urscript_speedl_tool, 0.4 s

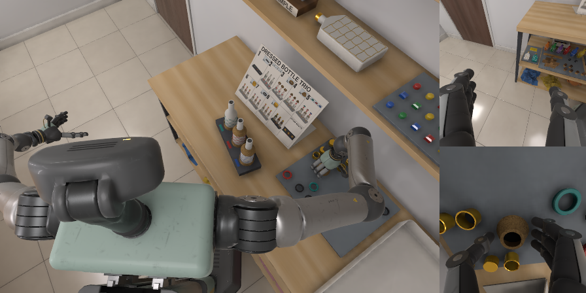R 450 1122 425, 2 100 0, -89 2 -46, 64, tips 0 -42 145, 23 40 147, 0 40 147, -23 40 147. L -726 1062 629, 49 56 67, 78 6 -62, 126, tips 0 76 145, 23 -74 146, 0 -73 147, -23 -74 147. Base. Camera 1155, -2 90 43, 100 3 0

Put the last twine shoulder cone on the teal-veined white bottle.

speedl(in_tool([0.000, 0.000, 0.005, 0.00, 0.00, 0.00]), a=5) # right
rq_move(157) # right
set_thumb([0.000, 0.015, -0.002]) # right
set_index([0.000, -0.009, -0.001]) # right
set_middle([0.000, -0.010, -0.001]) # right
set_ring([0.000, -0.009, -0.001]) # right
speedl(in_tool([0.000, 0.000, 0.000, 0.00, 0.00, 0.00]), a=5) # left
rq_move(0) # left
set_thumb([0.000, 0.000, 0.000]) # left
set_index([0.000, 0.000, 0.000]) # left
set_middle([0.000, 0.000, 0.000]) # left
set_ring([0.000, 0.000, 0.000]) # left
set_base([0.000, 0.000, 0.000])
